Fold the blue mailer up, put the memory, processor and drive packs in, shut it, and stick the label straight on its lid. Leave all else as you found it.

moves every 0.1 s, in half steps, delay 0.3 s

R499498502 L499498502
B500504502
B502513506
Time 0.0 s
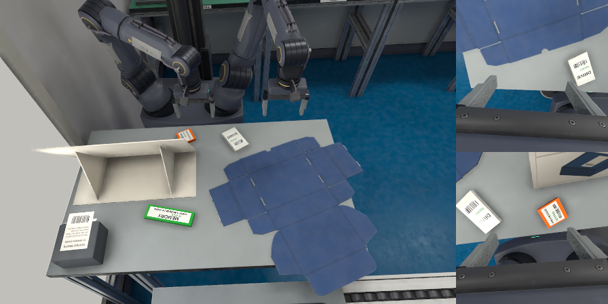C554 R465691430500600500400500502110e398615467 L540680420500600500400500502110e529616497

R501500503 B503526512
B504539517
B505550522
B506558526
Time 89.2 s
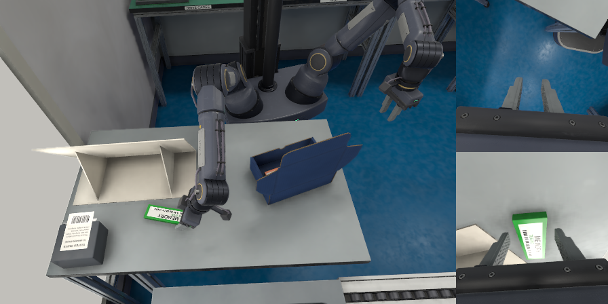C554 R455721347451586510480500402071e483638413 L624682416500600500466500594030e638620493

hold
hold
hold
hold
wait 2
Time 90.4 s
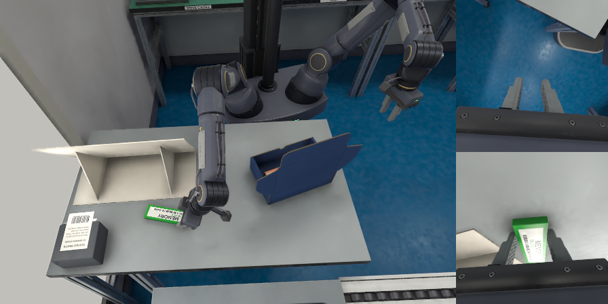C554 R455721347451586510480500402046e483638413 L624682416500600500466500594030e638620493

R524388519500486500500
R554414538500484500500
R584442558500484500500
R599462567502484500500
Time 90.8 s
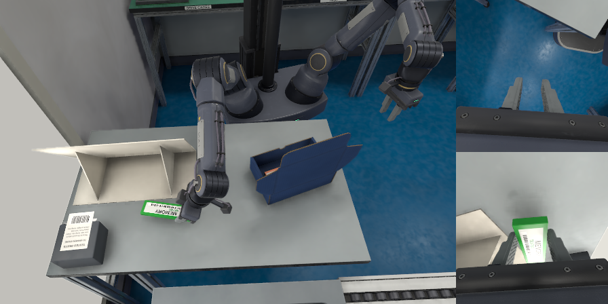C554 R456705347450587506486499401046e483630420 L624682416500600500466500594030e638620493

R605470570502486500500
R603474570500486500500
R605474572500486500500
R605474572500486500500
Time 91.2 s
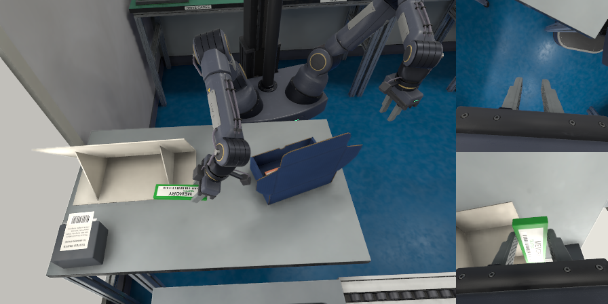C554 R473693359450587501498500400046e486619433 L625682416500600500466500594030e638620493

R603476570502488500500
R605480566502486498500
R610484562502486498500
R615492555500486500500
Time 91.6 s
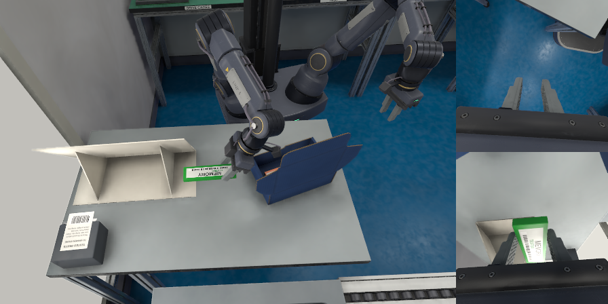C554 R495688373450586495509499400046e488614442 L625682416500600500466500594030e638620493

R617498549500486500500
R618506541500484500500
R619514535500484500500
R622524527500486500500
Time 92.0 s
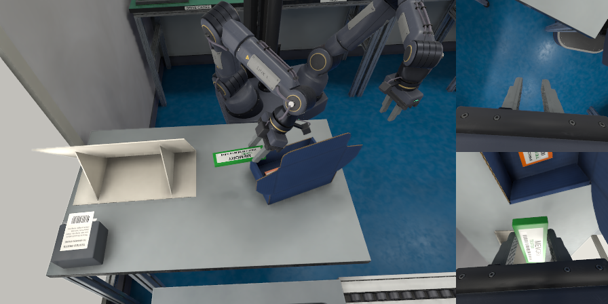C554 R519686386451586490519500402046e495613444 L625682416500600500466500594030e638620493

R615530519500486498500
R588544504500490498500
R557554492500494498500
R527540491500496500500
